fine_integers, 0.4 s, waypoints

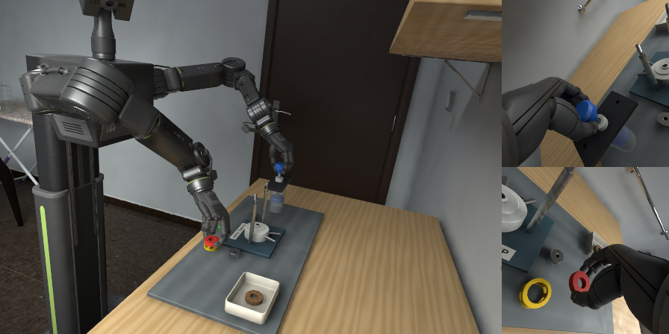R 503 -152 68, -4 -13 -99, 95 -32 0, 31, tips 13 19 104, 19 63 105, 5 61 105, -8 33 50, -18 33 45. L 571 184 164, 12 -4 -99, -93 34 -13, 18, tips 13 -23 104, 20 -56 106, 5 -51 104, -8 -36 47, -18 -35 42. Base. Camera 803 -818 503, -30 90 -32, 93 34 10
50264,-15199,6817,24793,17809,-1691,3119,1324,1856,10412,1935,6323,10487,478,6148,10532,-825,3332,4991,-1772,3275,4489,57050,18383,16351,-17566,25068,-1620,1804,1274,-2272,10390,1988,-5575,10551,475,-5096,10429,-840,-3618,4715,-1820,-3525,4240,0,0,0

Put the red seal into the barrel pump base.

49053,-4517,8613,21380,21545,-1449,1622,1254,2816,10195,1925,6143,10471,478,5320,10310,-828,3436,4822,-1783,3414,4286,57060,18438,16399,-17563,25066,-1631,304,1472,-3360,10163,1886,-4759,10335,477,-4754,10283,-860,-3554,4705,-1789,-3528,4229,-11,8,1
